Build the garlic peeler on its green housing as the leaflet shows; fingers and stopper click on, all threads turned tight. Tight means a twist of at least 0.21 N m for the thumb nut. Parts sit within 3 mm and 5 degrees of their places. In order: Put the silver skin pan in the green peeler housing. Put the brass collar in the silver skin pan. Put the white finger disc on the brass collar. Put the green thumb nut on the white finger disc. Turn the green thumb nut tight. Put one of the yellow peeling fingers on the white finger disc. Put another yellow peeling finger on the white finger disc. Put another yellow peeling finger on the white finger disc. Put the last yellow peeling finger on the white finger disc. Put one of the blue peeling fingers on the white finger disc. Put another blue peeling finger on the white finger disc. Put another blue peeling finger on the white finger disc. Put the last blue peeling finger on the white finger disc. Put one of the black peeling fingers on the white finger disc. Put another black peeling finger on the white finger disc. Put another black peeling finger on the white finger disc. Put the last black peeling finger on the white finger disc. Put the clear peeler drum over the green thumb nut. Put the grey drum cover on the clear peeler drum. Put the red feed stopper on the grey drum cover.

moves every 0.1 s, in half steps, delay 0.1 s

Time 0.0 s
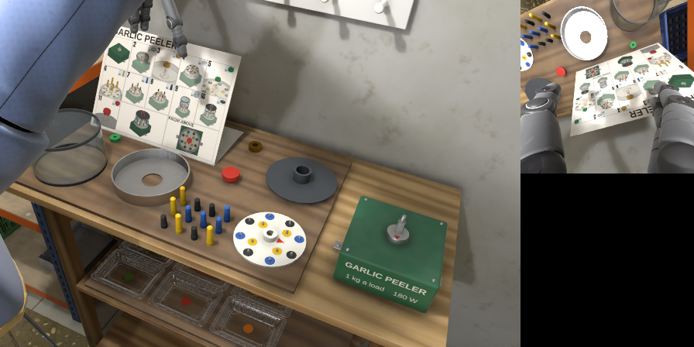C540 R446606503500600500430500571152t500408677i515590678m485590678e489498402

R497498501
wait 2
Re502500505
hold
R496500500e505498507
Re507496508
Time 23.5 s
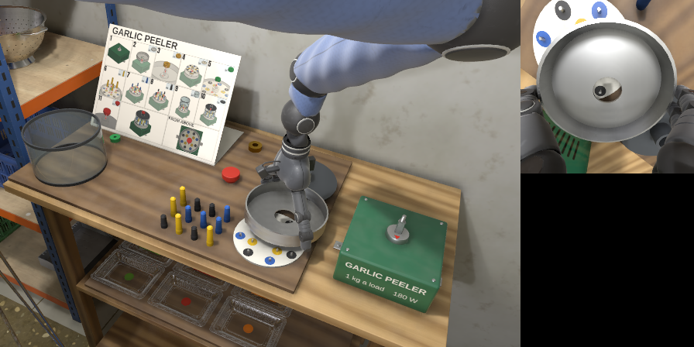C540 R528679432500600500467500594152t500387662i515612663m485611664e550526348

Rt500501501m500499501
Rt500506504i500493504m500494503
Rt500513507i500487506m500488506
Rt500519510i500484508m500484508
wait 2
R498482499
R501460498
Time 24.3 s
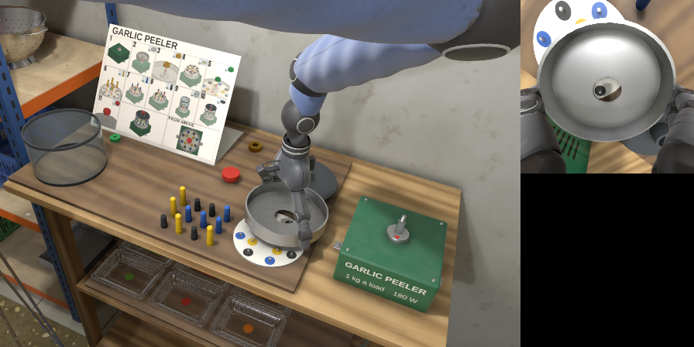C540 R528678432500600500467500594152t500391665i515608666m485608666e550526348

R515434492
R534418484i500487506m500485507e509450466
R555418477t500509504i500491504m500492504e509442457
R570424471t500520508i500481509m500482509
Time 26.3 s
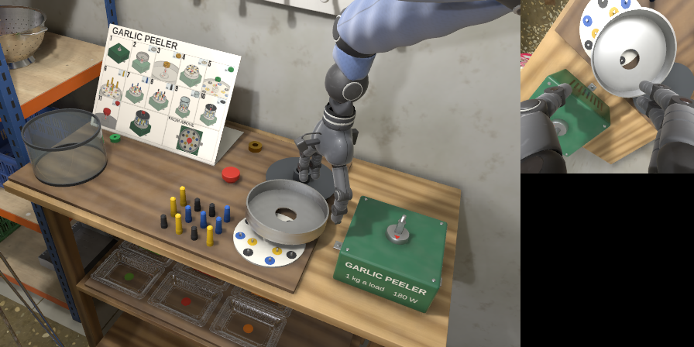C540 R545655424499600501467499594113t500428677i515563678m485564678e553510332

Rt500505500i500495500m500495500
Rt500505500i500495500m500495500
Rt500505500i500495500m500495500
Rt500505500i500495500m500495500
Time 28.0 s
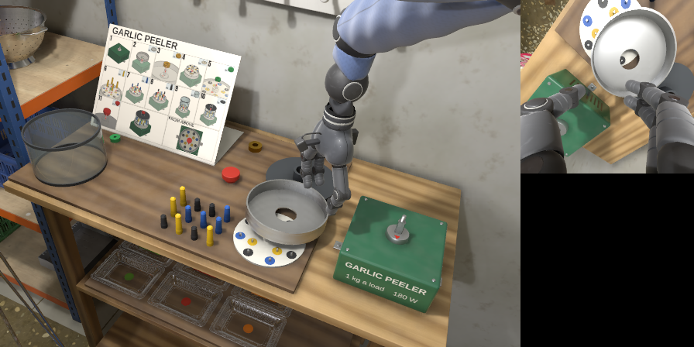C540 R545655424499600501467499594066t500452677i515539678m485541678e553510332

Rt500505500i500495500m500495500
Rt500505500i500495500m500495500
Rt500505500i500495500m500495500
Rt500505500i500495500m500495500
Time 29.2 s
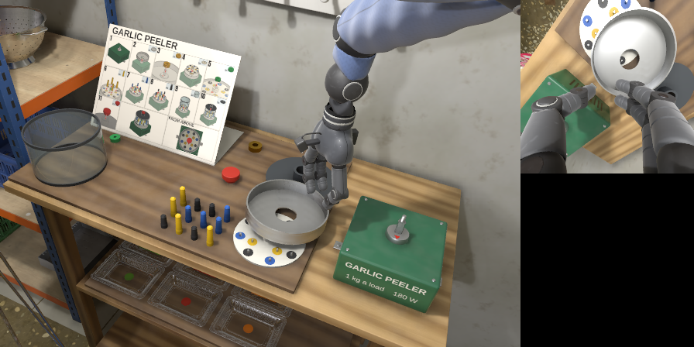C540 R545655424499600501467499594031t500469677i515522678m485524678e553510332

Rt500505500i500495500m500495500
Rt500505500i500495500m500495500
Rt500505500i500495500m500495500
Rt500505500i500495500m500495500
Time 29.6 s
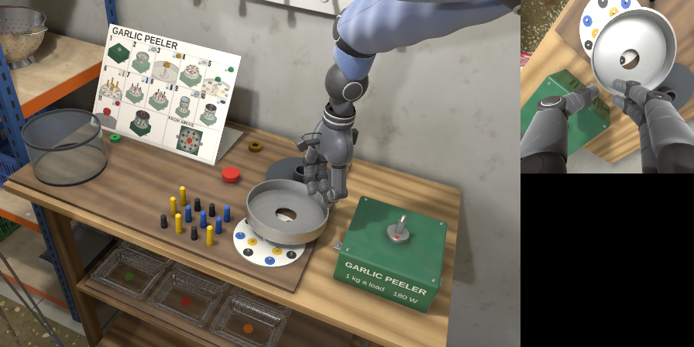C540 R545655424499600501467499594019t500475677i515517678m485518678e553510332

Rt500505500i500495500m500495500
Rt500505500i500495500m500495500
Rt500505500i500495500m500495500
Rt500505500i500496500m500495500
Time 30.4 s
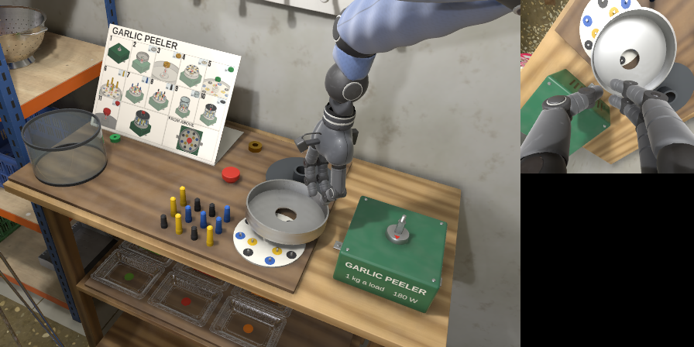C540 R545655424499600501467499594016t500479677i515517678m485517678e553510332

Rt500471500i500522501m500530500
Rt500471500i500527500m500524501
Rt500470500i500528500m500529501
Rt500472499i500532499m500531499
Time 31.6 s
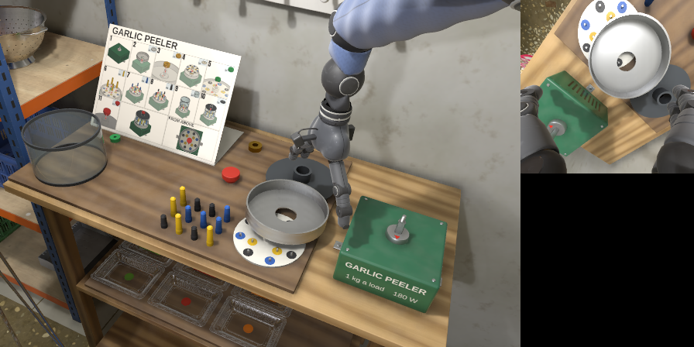C540 R542654426499600500467500594152t500384659i515615662m485616662e553510335

R443550531e490538565
R452554527497500501500e491534552
R464550517
R479538509499500502500
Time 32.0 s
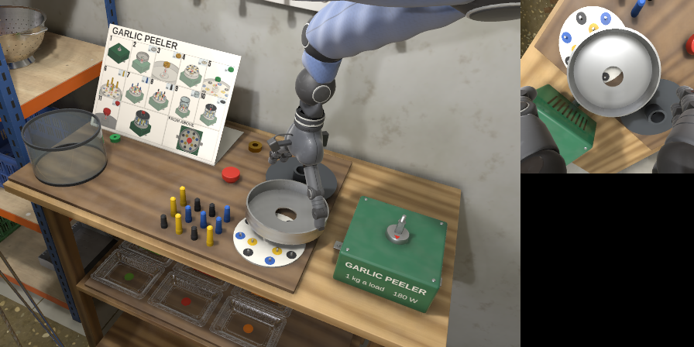C540 R531664432498600496467503594152t500381657i515617661m485618660e551517348

R489524503499500502500
R496514500
hold
hold
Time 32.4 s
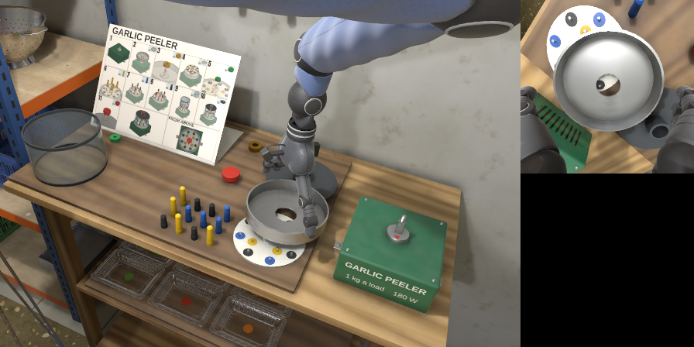C540 R529671433497600495467503594152t500381657i515617661m485618660e550522351

hold
hold
R497508501502500501500
R497520501504500500500
R498526499504500500500
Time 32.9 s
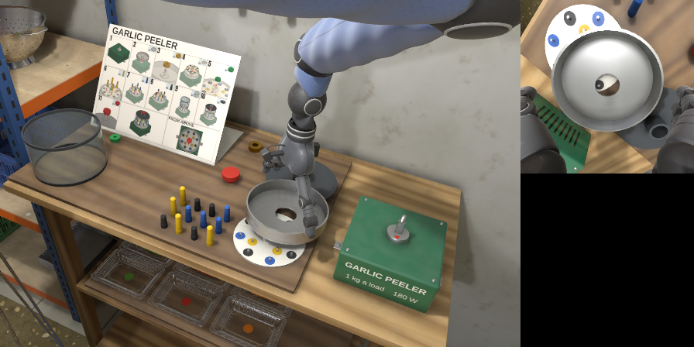C540 R529672434496600496466503594152t500381657i515617661m485618660e550523351

R498524499
R499512502
R497502501
hold
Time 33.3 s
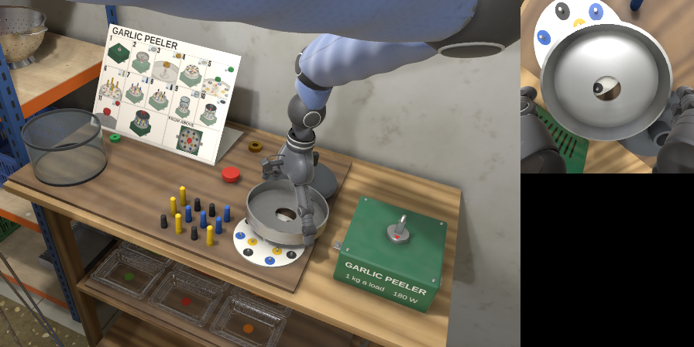C540 R529677434496600498467501594152t500381657i515617661m485618660e550526350

Rt500506505i500495502m500495502
Rt500506506i500494503m500494503
Rt500506505i500494503
Rt500506505i500495504m500495503
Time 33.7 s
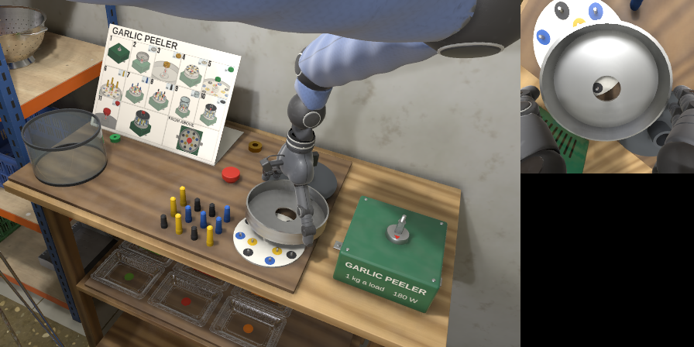C540 R529677434496600498466501594152t500385660i515613663m485614662e550526350

Rt500507505i500495504m500495503
Rm500495503
Rt500500499i500495504m500495504
Rt500499499i500499500
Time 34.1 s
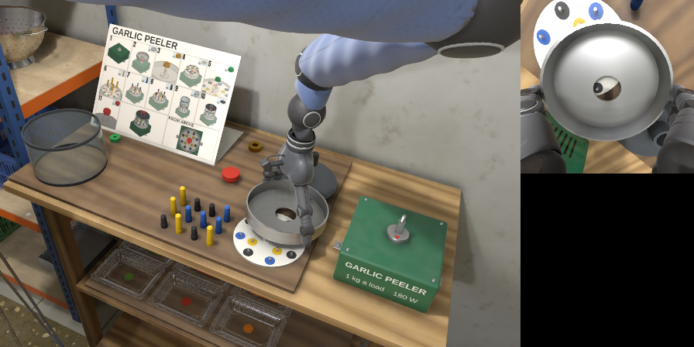C540 R529677434496600498467501594152t500390665i515609666m485609665e550526350

Rt500505503i500495502m500498501
Rt500519511i500487506m500490505
Rt500532514i500478510m500480508
Rt500535514i500474511m500477510
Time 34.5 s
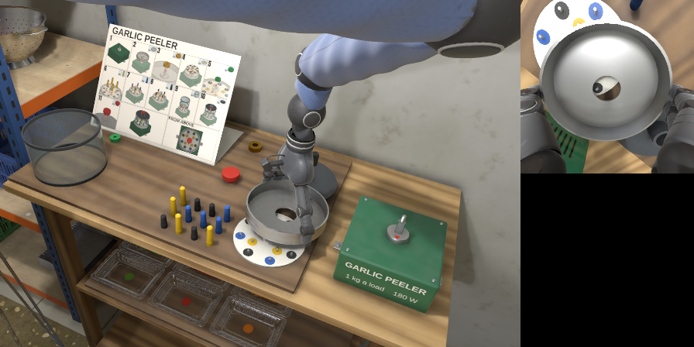C540 R529677434496600498466501594152t500391665i515607667m485607667e550526350

Rt500533513m500477510
Ri500473512m500476510
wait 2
R496494500
R496490500504500497500
R496484498505500496500e503492486
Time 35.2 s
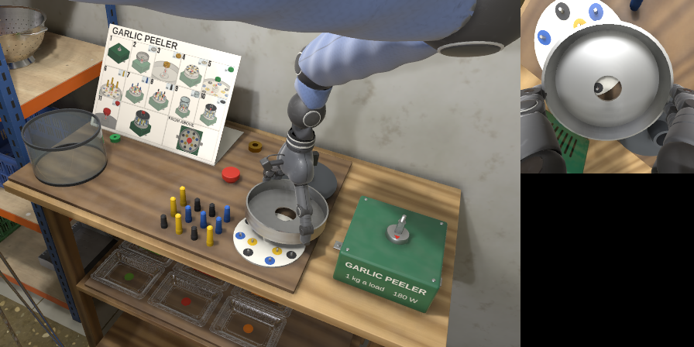C540 R529677434496600498467501594152t500394667i515607667m485607667e550526350

R496480498505500496500e503486490
R496480500505500496500
R496482500505500496500
R497486501
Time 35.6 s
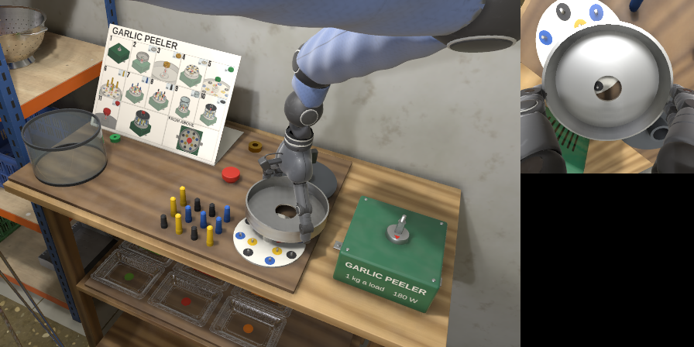C540 R529674433499600501467499594152t500394667i515607667m485607667e551524348

hold
Rt500531512i500471511
hold
hold
R498476499
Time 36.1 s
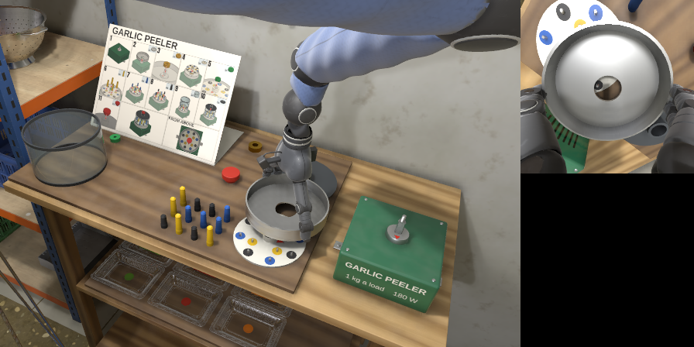C540 R529673433500600502467498594152t500394667i515607667m485607667e551523347

R502456496
R516436491
R537426481e508456459
R558424472e508452450
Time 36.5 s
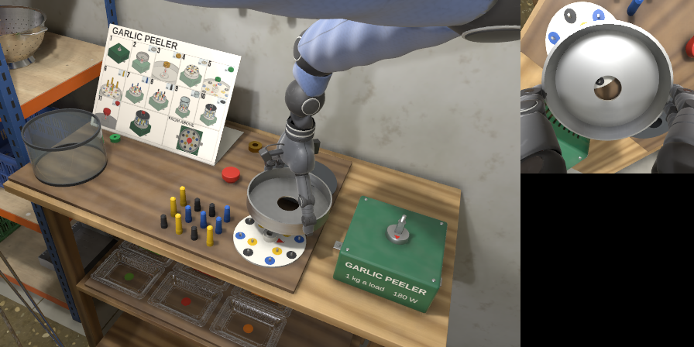C540 R530666432500600502467498594152t500394667i515607667m485607667e552519343

R571432465e508456447
R580442461e505466444
R586444462
R585448459
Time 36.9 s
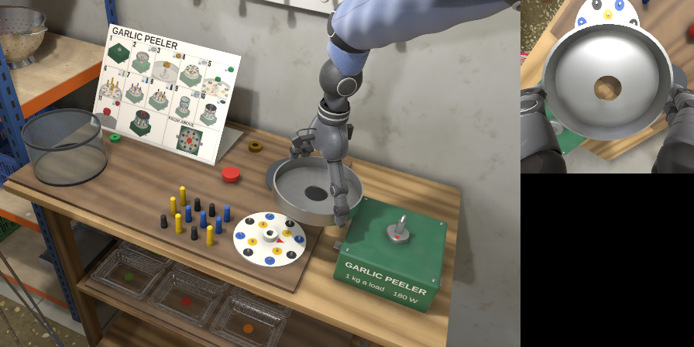C540 R545652425500600502466498594152t500394667i515607667m485607667e553509331

R585448459e500474453
R585452459e499474459
R588454458e498478465
R589464457e498486474
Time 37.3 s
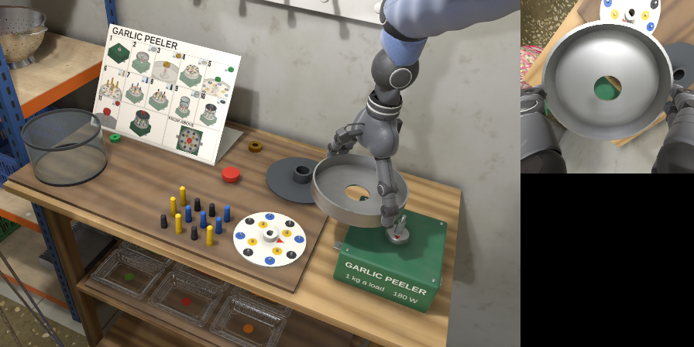C540 R565642416500600502466498594152t500394667i515607667m485607667e553503320

R587480456e499496481
R571520465t500530512i500470512e501518498
R549558476e502540513
R522572489e503544520
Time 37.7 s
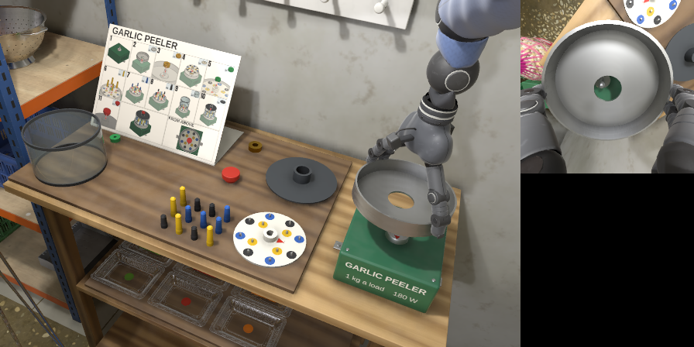C540 R583640407499600502467498594152t500394667i515607667m485607667e553502315

R504566497e504538522
R495544502
R494528499
R494512499
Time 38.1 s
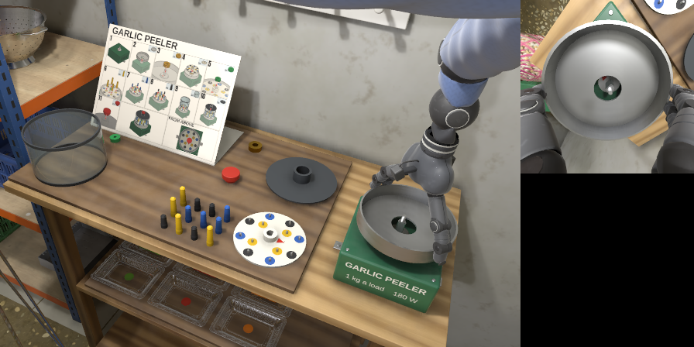C540 R587655406500600502467498594152t500394667i515607667m485607667e553509318

hold
hold
hold
hold
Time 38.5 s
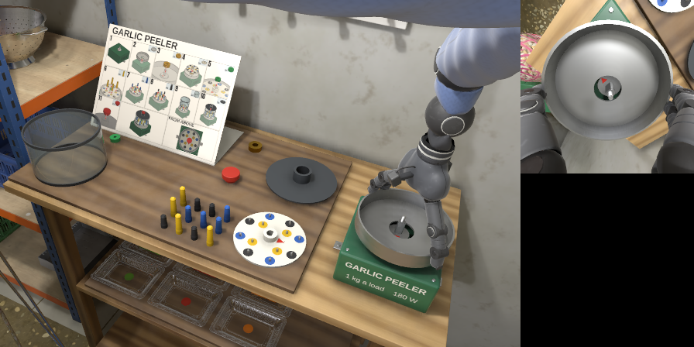C540 R587657406500600502467498594152t500394667i515607667m485607667e553510319

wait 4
R497492501
R496492503
hold
hold
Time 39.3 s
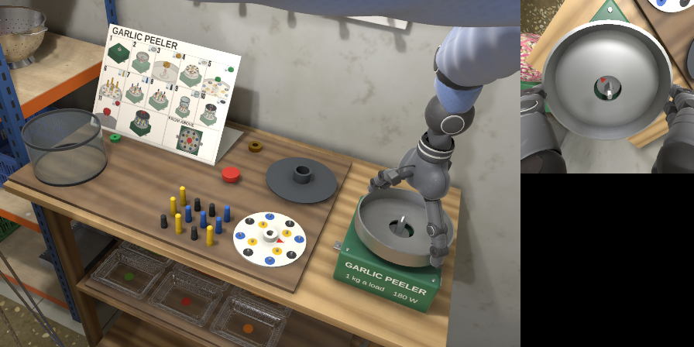C540 R587657406500600502467498594152t500394667i515607667m485607667e553510319

hold
R493500501
R490506502t500529512i500469512
R492512502
R496514500
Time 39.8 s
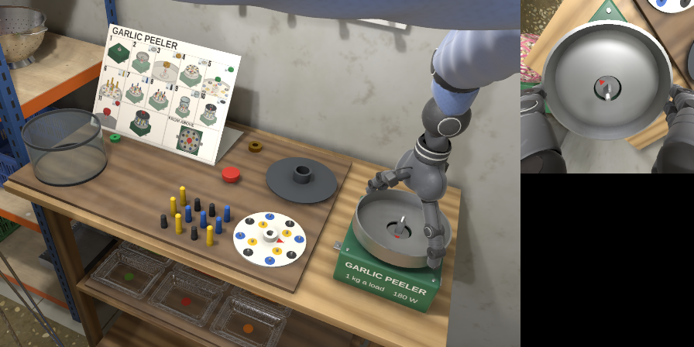C540 R586658406500600502467498594152t500394667i515607667m485607667e553511319

R496512500
R497504501
R497498501
hold
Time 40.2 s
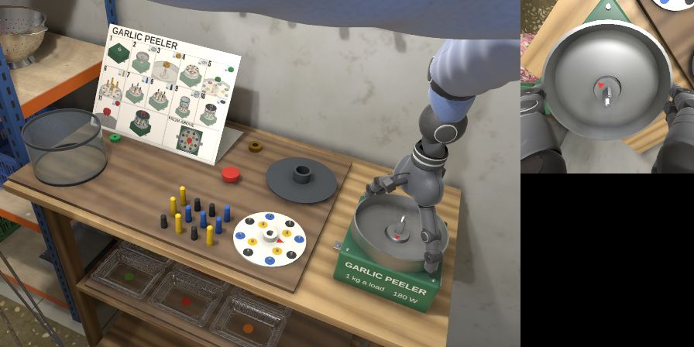C540 R586661407500600502467498594152t500394667i515606667m485607667e553513320

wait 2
R498496499t500522510i500477510m500483508
Rt500507504i500492504m500494503
Rt500499499i500501499m500501499
Rt500498498i500502498m500502498
R497496501t500497498i500504498m500504498
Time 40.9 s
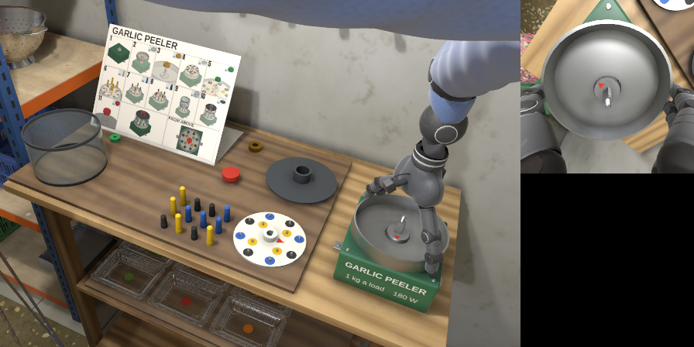C540 R586662406500600502467498594152t500392666i515607667m485607666e553513320

Rt500496497i500504498m500505498
Rt500491492i500509495m500509496
Rm500507496
hold
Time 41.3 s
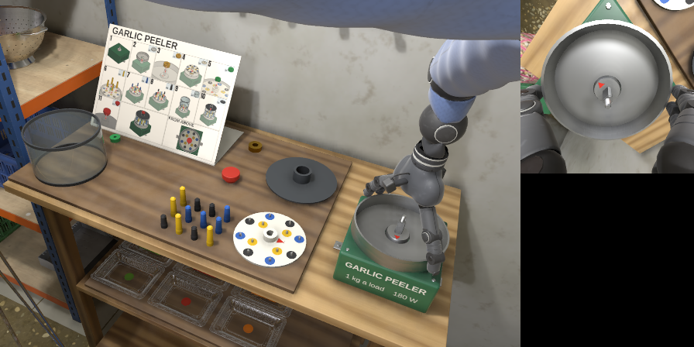C540 R586661406500600502467498594152t500387662i515613664m485614663e553513320

hold
R496494500i500501499
R496480500
R498462499
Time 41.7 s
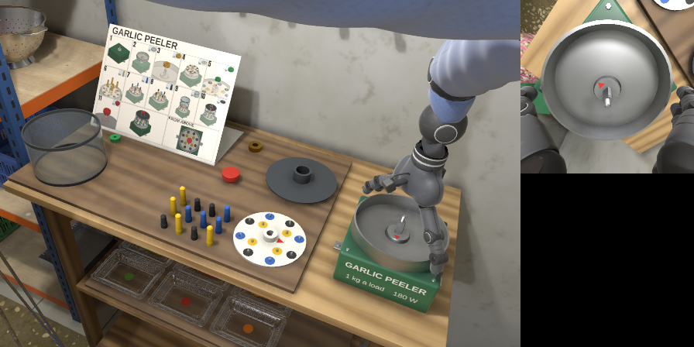C540 R586661406500600502467498594152t500382657i515618660m485618660e553513320

R498440499
R496430498
R497436501e498466499
R496454500e499476506
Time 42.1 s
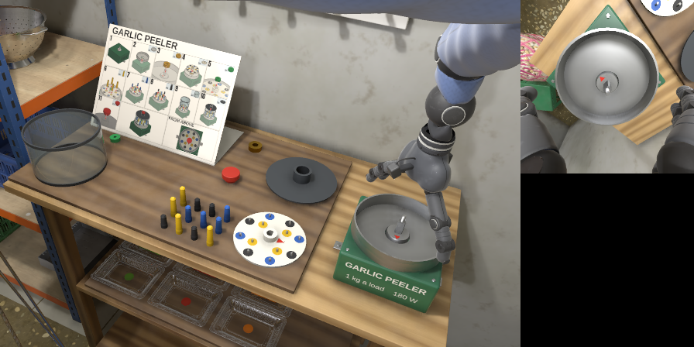C540 R586650406500600502467498594152t500382657i515617661m485618660e553508316

R496472503
hold
hold
hold
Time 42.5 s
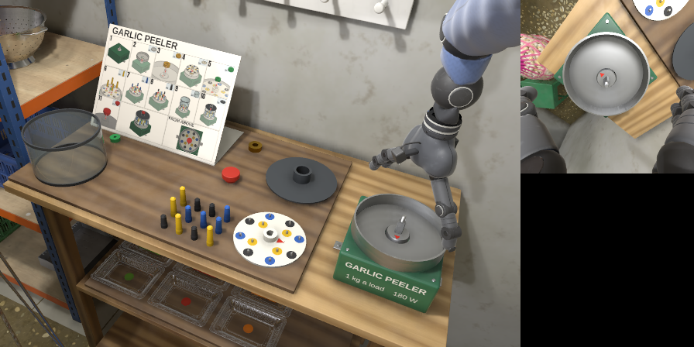C540 R586644407500600502467498594152t500382656i515617661m485618660e553504315

hold
Rt500503504i500497503m500496503
Rt500511511i500489509m500488509
Rt500521516i500479514m500478514
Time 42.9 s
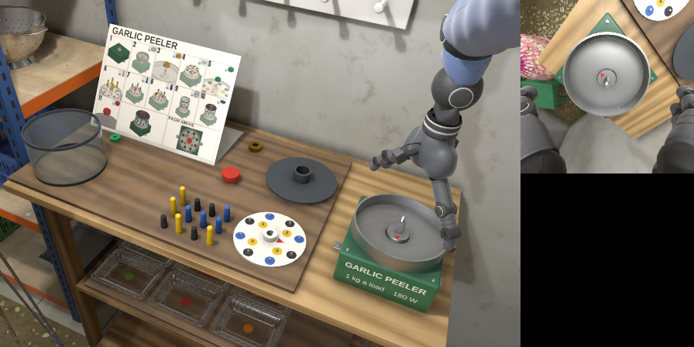C540 R586645406500600502467498594152t500383658i515616662m485617662e553504316

Rt500523516i500476515m500476515
hold
Rt500509505
hold
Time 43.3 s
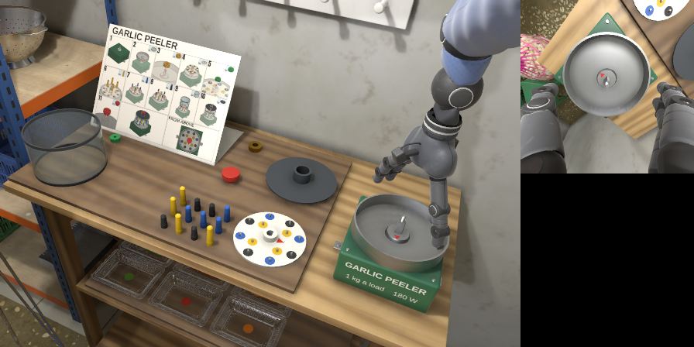C540 R586645406500600502467498594152t500406675i515593677m485593677e553504316

hold
R495488502500494500500t500504500i500495500m500495500
R493480505500488500500t500512500i500488500m500488500
R487478511500482500500t500512500i500489500m500488500
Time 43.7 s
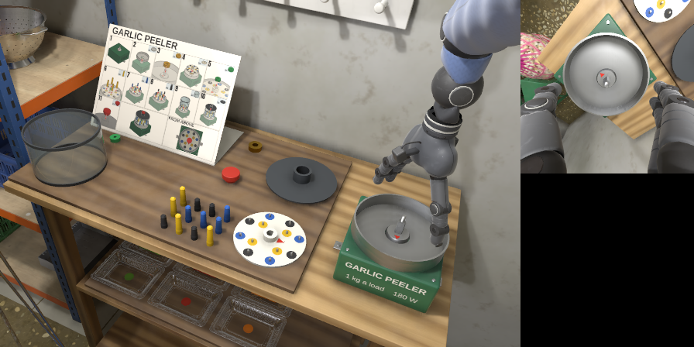C540 R585643407500600502464498593152t500411677i515588679m485588678e553504316

R481480519501480498500t500510500i500490500m500489500
R474488532499478497500t500508500i500489500m500489500
R468496539499478497500t500506500i500489500m500489500
R462504546500480500500t500506500i500490500m500489500e501502546
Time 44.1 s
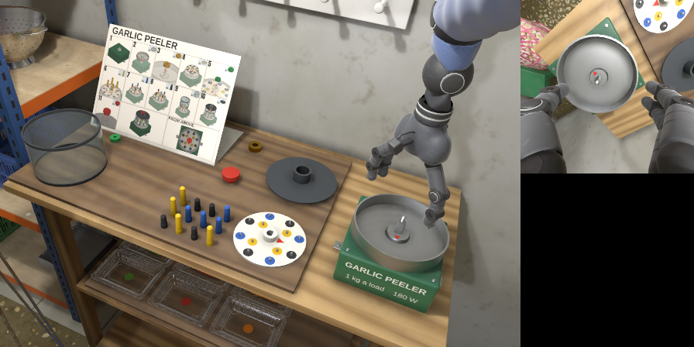C540 R581641412501600502450499586126t500424677i515573679m485572679e553501318

R461508547500482500500t500506500i500490500m500489500e501506546
R461510547501482498500t500507500i500489500m500489500e500506543
R460512545501480498500t500507500i500489500m500489500
R460512545501478498500t500508500i500489500m500489500
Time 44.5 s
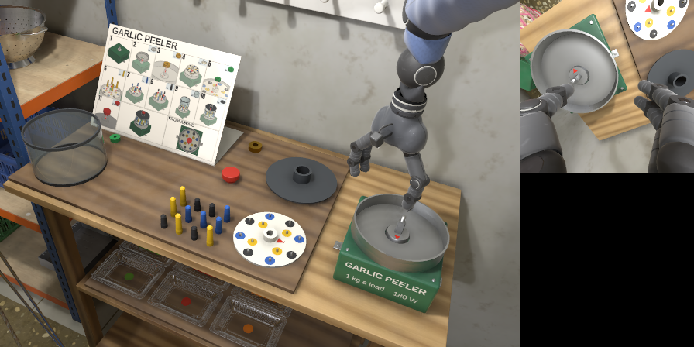C540 R574644422501600502438499578105t500432677i515560679m485559678e553501327

R462510546501480498500t500509500i500489500m500489499
R460514545503480499500t500509500i500489496m500489494
R460514545503478499500t500509500i500488491m500488489e495512547
R462512546501478498500t500509499i500488485m500487483e494504549
